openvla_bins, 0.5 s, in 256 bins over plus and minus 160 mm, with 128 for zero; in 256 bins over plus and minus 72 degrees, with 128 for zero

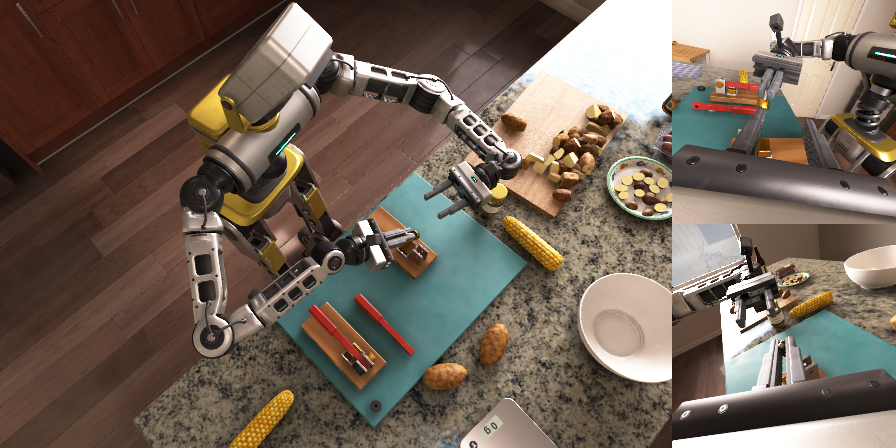R 169 26 1118, 89 -23 39, 38 85 -37, 7. L 242 -46 1148, -87 48 -10, -48 -78 40, 48. Base. Camera 1191, -4 -44 -90

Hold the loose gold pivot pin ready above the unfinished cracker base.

134 94 128 131 140 112 0 128 128 128 128 128 128 112 128 128 128
